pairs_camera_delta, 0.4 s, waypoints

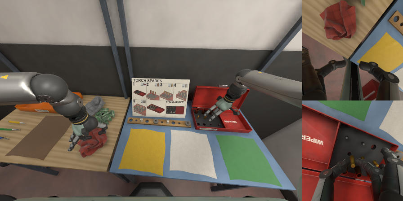R 463 101 720, -7 72 69, -93 20 -30, 8, tips 0 -14 145, 23 78 145, 0 12 147, -23 78 145. L -274 176 497, -1 71 71, 90 -31 32, 28, tips 0 24 129, 23 -102 129, 0 -22 131, -23 -103 129. Base. Head 0 45. Camera 671, 0 -70 -71

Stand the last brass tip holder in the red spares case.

R: position x=+4 y=+10 z=+21 rotation rx=+0.1 ry=+0.2 rz=+0.0 grip=-8 thumb thumb_x=+0 thumb_y=+7 thumb_z=-2 index index_x=+0 index_y=+0 index_z=+0 middle middle_x=+0 middle_y=-10 middle_z=-4 ring ring_x=+0 ring_y=+0 ring_z=+0 | L: position x=+0 y=+0 z=+0 grip=+1 thumb thumb_x=+0 thumb_y=+1 thumb_z=+1 index index_x=+0 index_y=+0 index_z=-1 middle middle_x=+0 middle_y=+0 middle_z=+0 ring ring_x=+0 ring_y=+1 ring_z=+0 | base forward=+0 left=+0 turn_left=+0.0
